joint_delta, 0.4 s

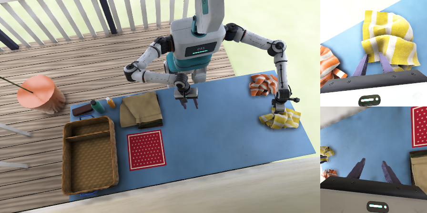R joints 108 48 -85 106 -78 84 81, 482 -149 259, 25 26 -93, -31 -89 -33, 64. L joints 92 53 -110 66 78 -71 -93, 570 518 26, 13 31 -94, 93 -37 0, 42. Torso joints 329. Base. Camera 850 -400 1296, -37 6 -93, 22 98 -3

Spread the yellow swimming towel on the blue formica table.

R500498500498500500500500 L486495501491498512501500 B500500500
